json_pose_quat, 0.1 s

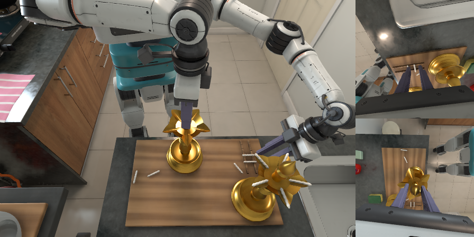R 481 72 260, 0 0 -100, -94 33 0, 42. L 563 324 62, -9 -43 -90, 98 -21 0, 27. Base. Camera 781 -15 675, -58 12 -81, 21 98 -1
{"right": {"position": [0.481, 0.072, 0.260], "rotation": [0.000, 0.578, -0.816, 0.000], "gripper": 0.042}, "left": {"position": [0.563, 0.324, 0.062], "rotation": [0.142, 0.757, 0.614, -0.174], "gripper": 0.027}, "base": [0.000, 0.000, 0.000]}

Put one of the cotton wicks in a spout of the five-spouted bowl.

{"right": {"position": [0.480, 0.071, 0.281], "rotation": [0.004, 0.582, -0.813, 0.005]}}
